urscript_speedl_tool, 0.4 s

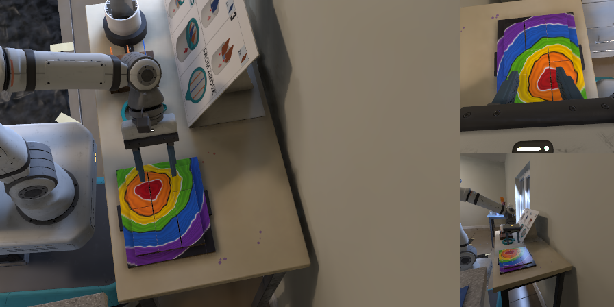R -113 1050 451, 14 76 -64, -98 1 -20, 56. Camera 1138, 4 90 43, 100 -4 0

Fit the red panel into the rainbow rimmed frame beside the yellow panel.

speedl(in_tool([0.038, 0.001, -0.168, 0.00, 0.00, 0.00]), a=5)
rq_move(125)
